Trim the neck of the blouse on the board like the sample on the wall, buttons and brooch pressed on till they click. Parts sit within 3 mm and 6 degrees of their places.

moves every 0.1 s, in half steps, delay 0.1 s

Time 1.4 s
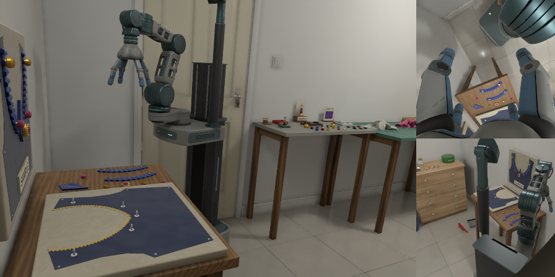C513 R412518588500600500570500428161t500407658i593500658m500593658r407500658e451471646

hold
B500500502
B500500509
B500500519
B500500529
R502500500 B500500538
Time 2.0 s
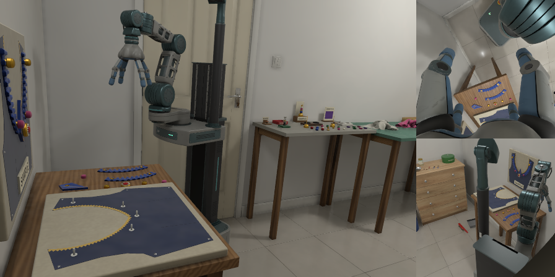C513 R414518586500600500571500430161t500407658i593500658m500593658r407500658e452471645

B500500545
B500500552
B500500559
B500500565
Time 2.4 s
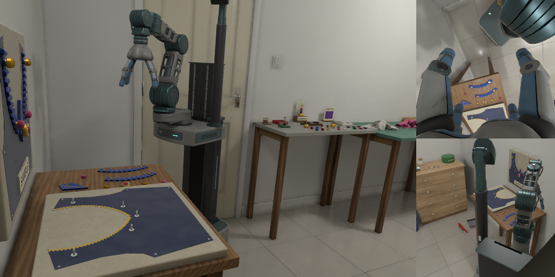C513 R426518580500600500580500440161t500407658i593500658m500593658r407500658e455471643

R502500500 B500500570
B500500575
B500500579
B500500581
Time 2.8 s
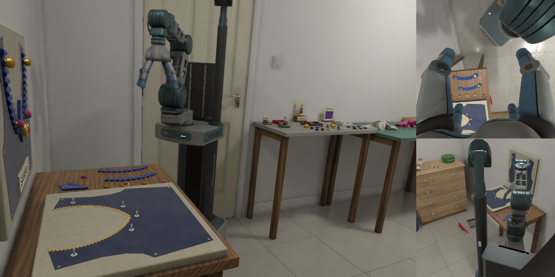C513 R443518574500600500589500455161t500407658i593500658m500593658r407500658e462471641

B500500581
B500500582
B500500581
B500500579
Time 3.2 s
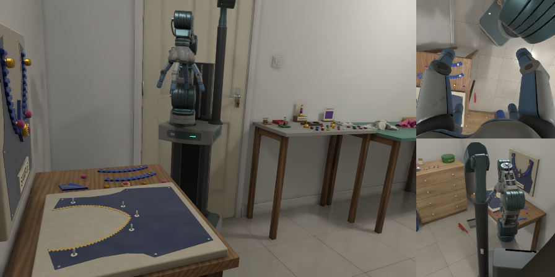C513 R472518571500600500598500481161t500407658i593500658m500593658r407500658e470471640

B500500576
B500500572
B500500567
B500500561
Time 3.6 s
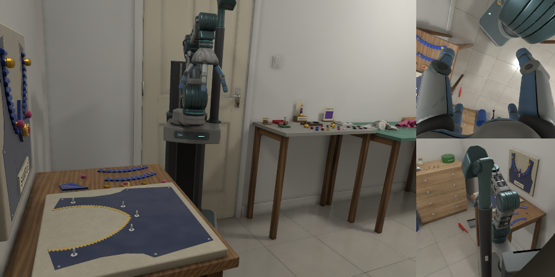C513 R495518574500600500600500504161t500407658i593500658m500593658r407500658e478471642

B500500554
B500500546
B500500538
R498500498 B500500530
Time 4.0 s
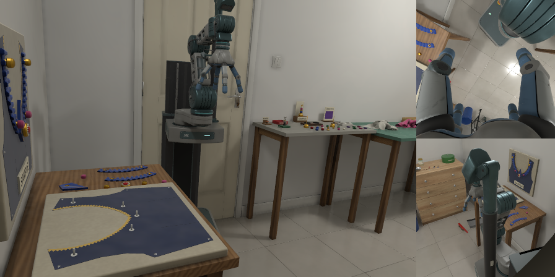C513 R511518580500600500598500521161t500407658i593500658m500593658r407500658e483471644

B500500521
B500500512
B501500506
B506500509
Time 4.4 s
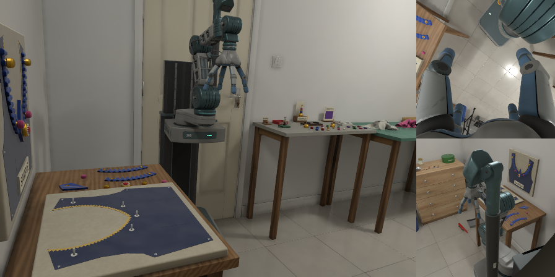C513 R518518583500600500596500528161t500407658i593500658m500593658r407500658e485471645

B514500520
B523501534
B530501546
R502500500 B536502555
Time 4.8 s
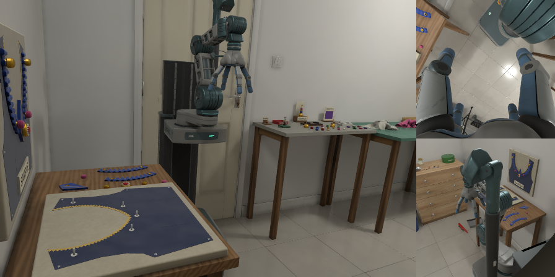C513 R524518581500600500594500533161t500407658i593500658m500593658r407500658e488471640

B542502563
B546503569
R502500500 B549503573
B551504576
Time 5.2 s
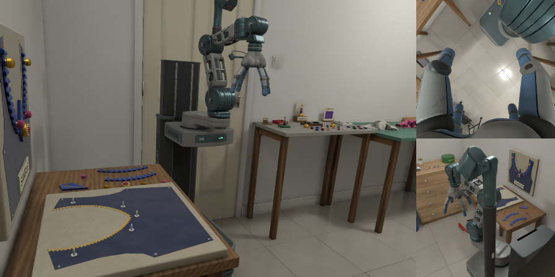C513 R547518576500600500586500550161t500407658i593500658m500593658r407500658e500471628

B551504576
B550504574
B547503568
B543503563
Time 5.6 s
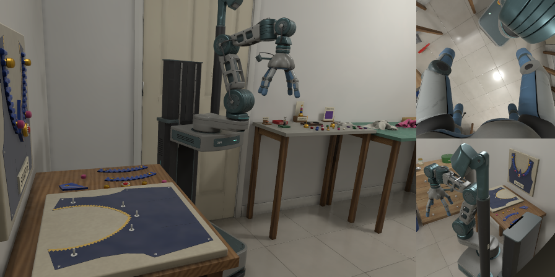C513 R576518577500600500572500569161t500407658i593500658m500593658r407500658e518471616

B538502556
B532502547
B524501536
B517501524
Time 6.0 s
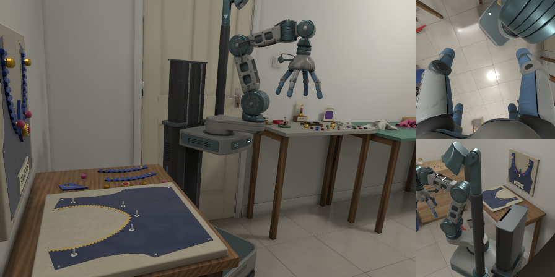C513 R597518581500600500559500580161t500407658i593500658m500593658r407500658e534471610

B509501512
R497500496 B503501501
B503501493
B508501485
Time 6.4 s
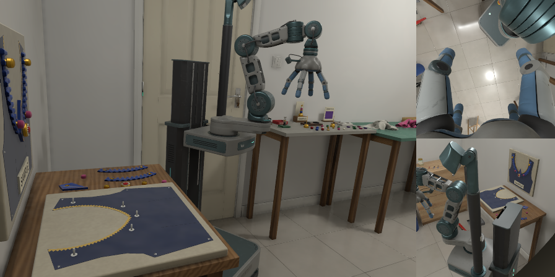C513 R603518582500600500556500583161t500407658i593500658m500593658r407500658e538471608

B513500476
B517500466
B521500459
B524500452
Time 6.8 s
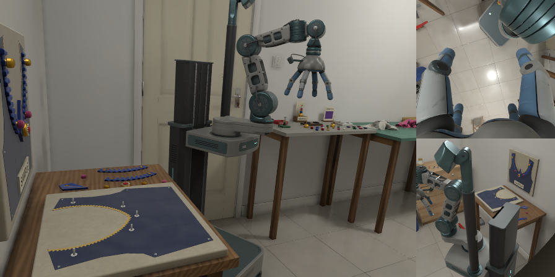C513 R604518573500600500561500579161t500407658i593500658m500593658r407500658e541471604

R502500498 B528499443
B531498436
B534498431
B537498428
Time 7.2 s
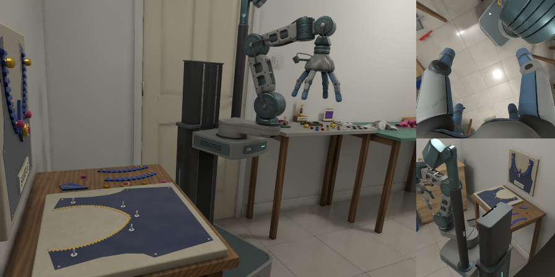C513 R605518555500600500570500571161t500407658i593500658m500593658r407500658e548471591

B540497423
B541497418
B543496416
B544496415
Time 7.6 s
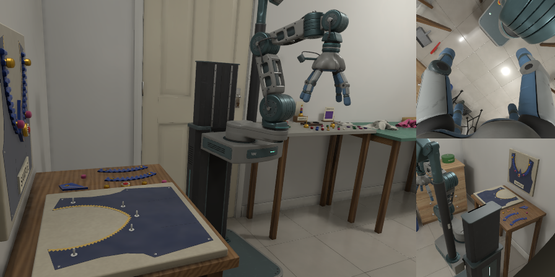C513 R601518521500600500585500552161t500407658i593500658m500593658r407500658e554471573

R500500498 B545496414
B545496415
B545495415
B545495417
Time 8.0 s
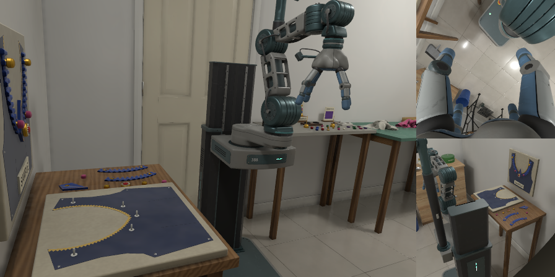C513 R588518488500600500596500529161t500407658i593500658m500593658r407500658e555471550

B544496420
R498500500 B542496425
B541496426
B539496430
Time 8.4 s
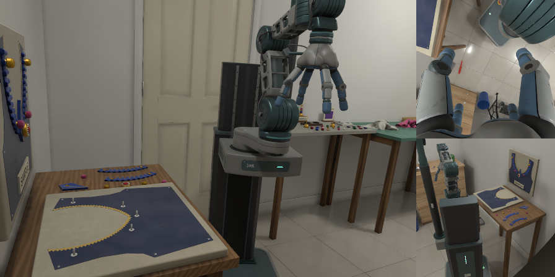C513 R567518460500600500600500504161t500407658i593500658m500593658r407500658e550471528

B536497435
B533497441
B531497446
R500500500 B527497452
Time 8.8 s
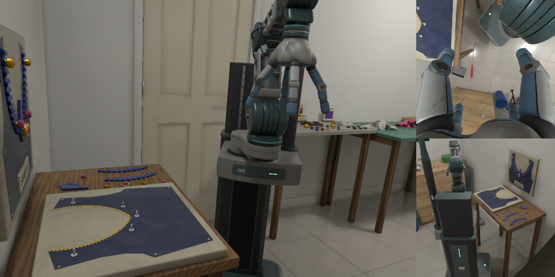C513 R545518441500600500599500483161t500407658i593500658m500593658r407500658e543471511

B523498460
R503498504 B520498467
B516498472
B512498479
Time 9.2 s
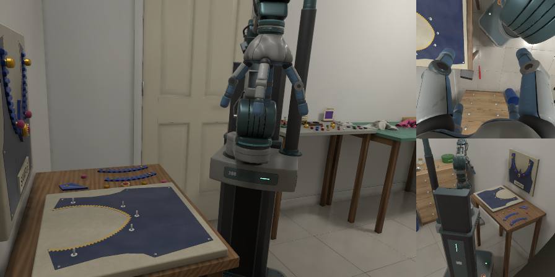C513 R529518431500600500595500470161t500407658i593500658m500593658r407500658e536471500

B507499487
R502500502 B503499494
hold
hold
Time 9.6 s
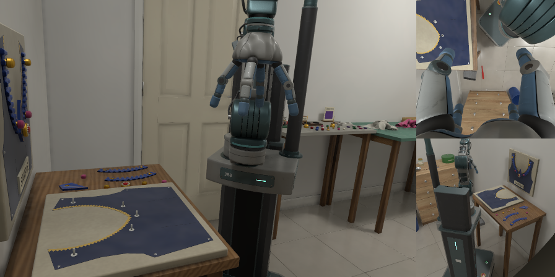C513 R524518427500600500594500466161t500407658i593500658m500593658r407500658e533471497

hold
R489504504t500503500i497500500m500497500r503500500 B500500500
R476512511500502500500t500512500i488500500m500488500r512500500
R453522520500504500500
